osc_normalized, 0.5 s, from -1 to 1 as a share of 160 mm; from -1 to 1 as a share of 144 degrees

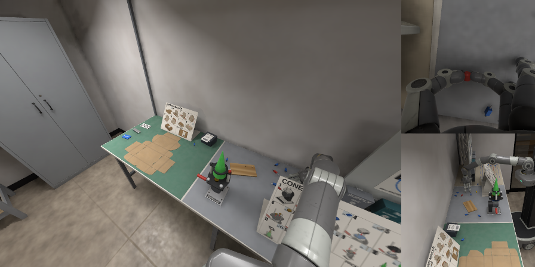R 717 -352 15, 0 1 -100, 3 100 1, 9, tips 0 -19 158, 30 103 172, 0 14 160, -30 103 173. Base. Camera 23 181 905, 75 22 -62, 28 -96 0

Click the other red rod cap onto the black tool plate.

[0.004, 0.038, 0.236, -0.003, 0.004, 0.005, 1.00, 0.000, 0.000, 0.000, 0.000, 0.000, 0.000, 0.000, 0.000, 0.000, 0.000, 0.000, 0.000, 0.000, 0.000, 0.000]
